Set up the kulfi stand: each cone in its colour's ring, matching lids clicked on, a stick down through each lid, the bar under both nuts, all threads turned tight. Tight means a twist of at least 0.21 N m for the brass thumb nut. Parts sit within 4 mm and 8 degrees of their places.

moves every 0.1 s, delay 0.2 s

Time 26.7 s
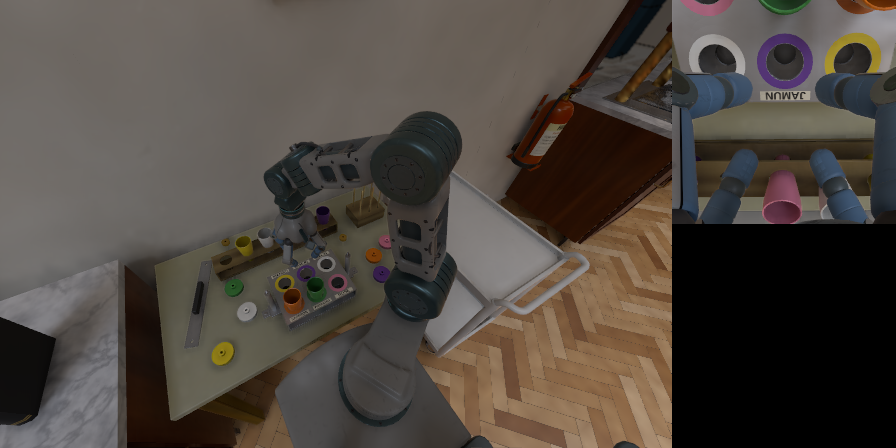C549 R472650363500600499404501529067t500457658i543500658m500543658r457500658e522552328

R475508546
R481509537
R486509527
R492505514
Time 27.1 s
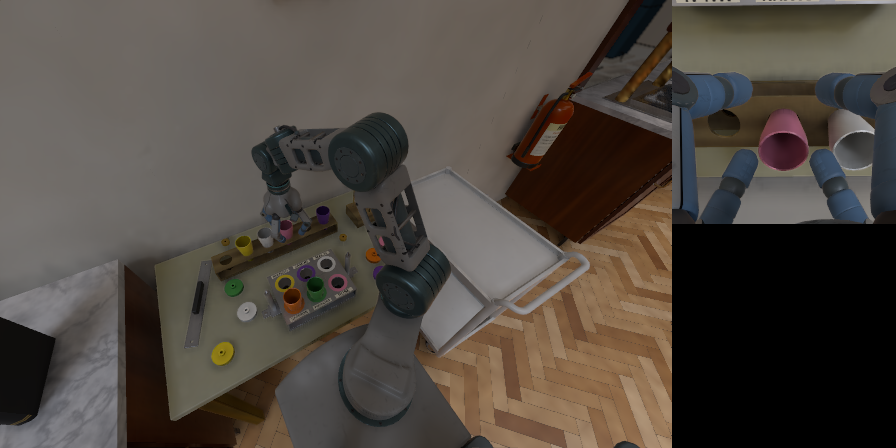C549 R461653383501600499404501529067t500457658i543500658m500543658r457500658e509559341

hold
hold
hold
R500507500t500506500i495500500m500494500r506500500
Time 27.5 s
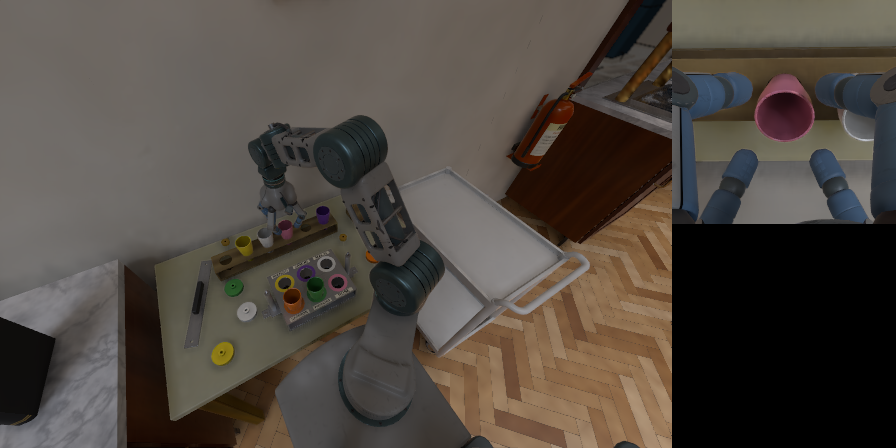C549 R458655389500600500404500529067t500457658i543500658m500543658r457500658e507561344

R499513500
R499515500500499500500t500506500i495500500m500494500
R500514499t500506500i495500500m500494500r506500500
R501511499t500506500i495500500m500494500r506500500
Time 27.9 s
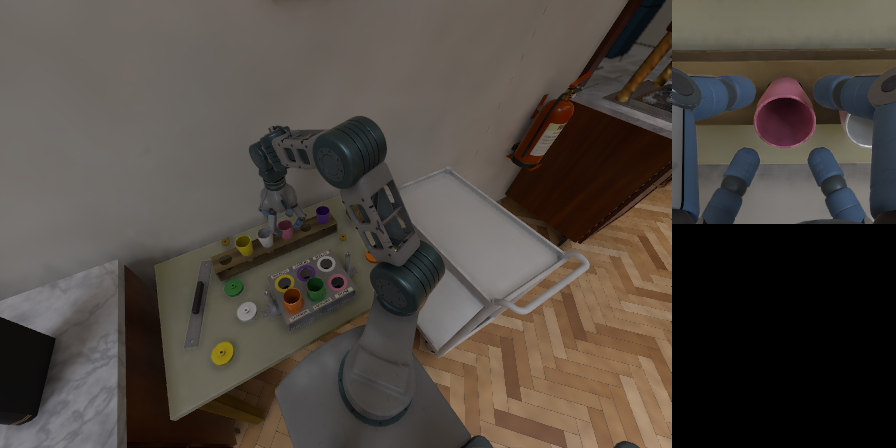C549 R458658389500600500404500529058t500462658i539500658m500538658r461500658e505562345

R500506500t500506500i495500500m500494500r506500500
Rt500506500i495500500m500494500r506500500
Rt500506500i495500500m500494500r506500500
Rt500506500i495500500m500494500r506500500
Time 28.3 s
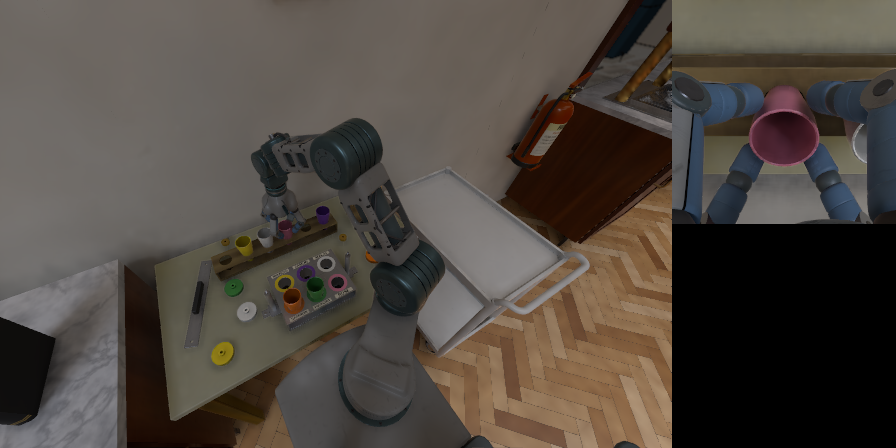C549 R458662389500600500404500528044t500469658i534500658m500532658r467500658e505563345

Rt500501500i495500500m500499500r503500500
R500498500t500503499i499500500m500497499r502500499
R500488500t500506498i495500498m500492497r507500497
R500475500t500509496i490500496m500487495r512500495
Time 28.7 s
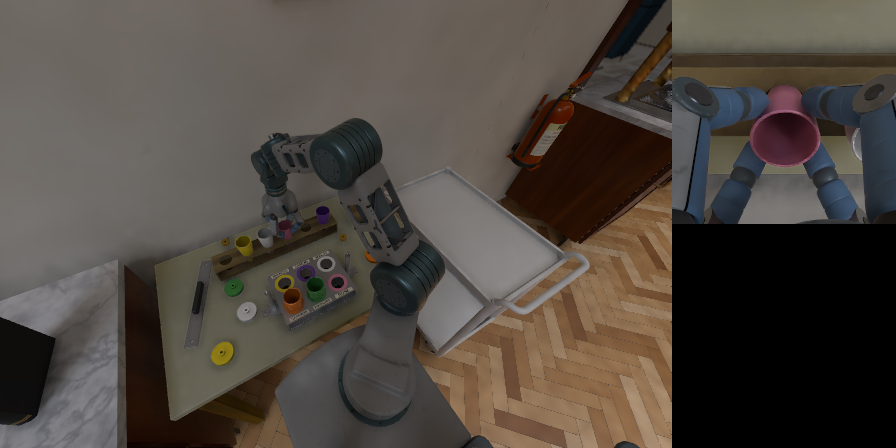C549 R458662389500600500404500528040t500471659i530500658m500530659r470500658e505563345

R500468500
R502467498
R508473492
R516480484
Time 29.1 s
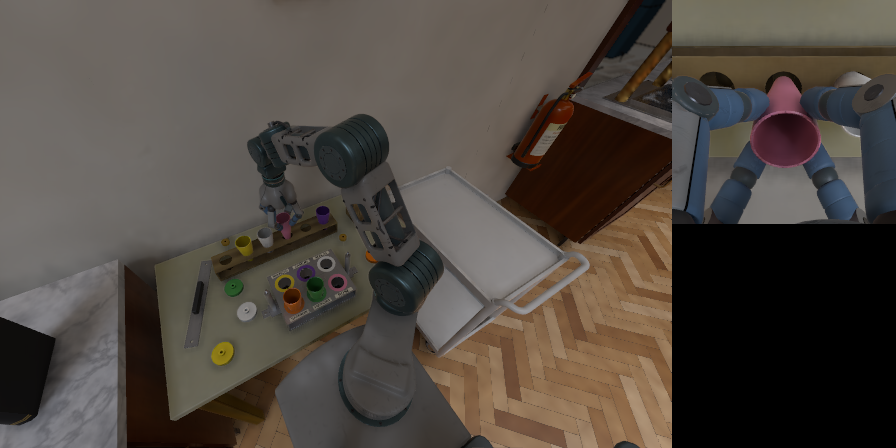C549 R459649388500600500404500528038t500473658i529500657m500530658r472500658e508559342

R527487472
R535492463
R540495458
R542498456
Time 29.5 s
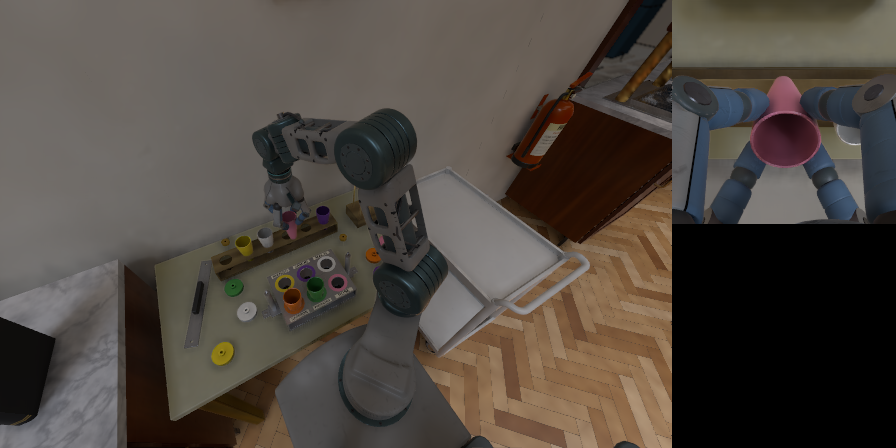C549 R469643377500600501404500528038t500473658i529500657m500530658r472500658e520552332

R543501455
R542503456
R541504457
R538506460
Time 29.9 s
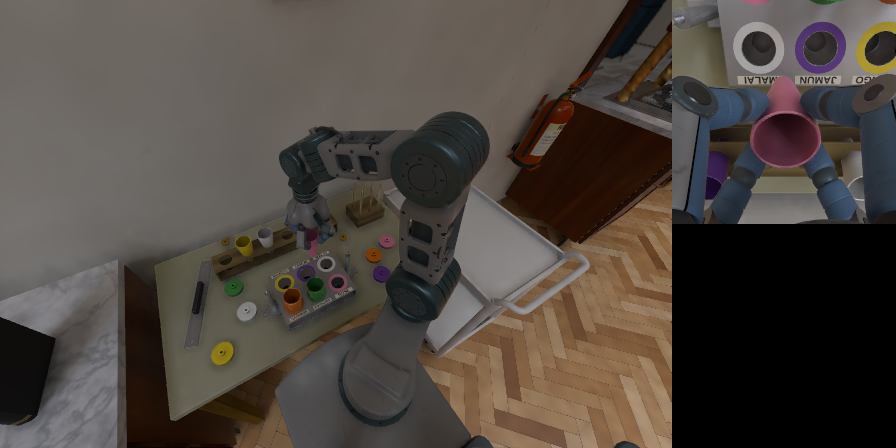C549 R487643358500600501404499528038t500473658i529500657m500530658r472500658e538548317

R531507468
R522508477
R511505487
hold
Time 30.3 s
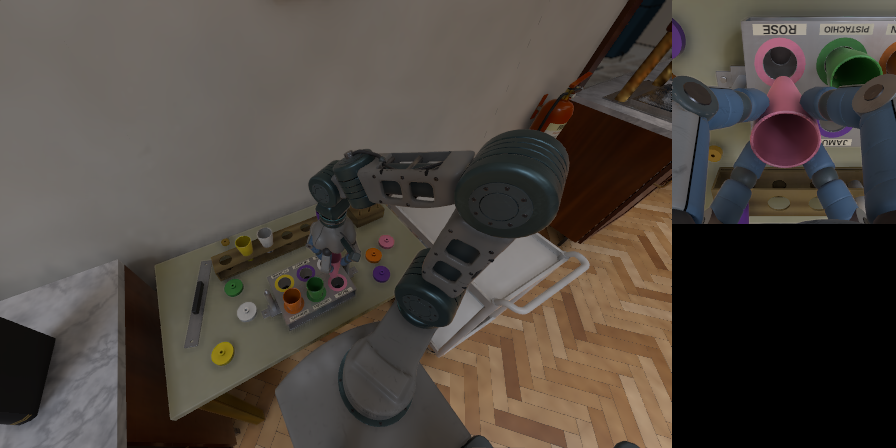C549 R501646345500600501404499528038t500473658i529500657m500530658r472500658e552547306

R500500500
hold
R500501500
R500507500500500501500
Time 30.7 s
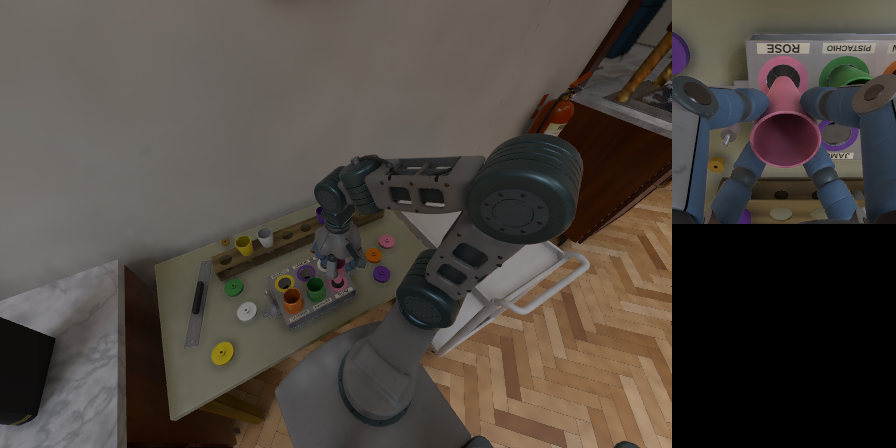C549 R502647343500600500404500528038t500473658i529500657m500530658r472500658e553547305

R501515500
R502522500499500501500
R501524500
R500523500500500501500e487502505
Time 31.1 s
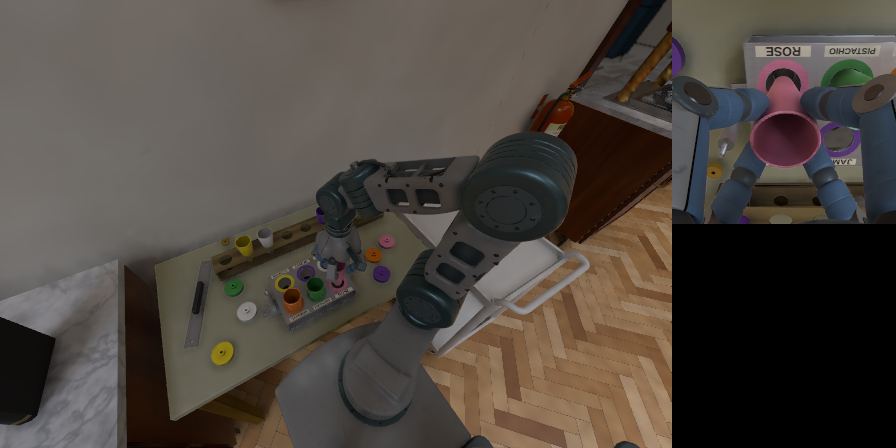C549 R502652343499600500404499528038t500473658i529500657m500530658r472500658e550547307

R500519500e489504502
R501514498
R499509501
R500506500
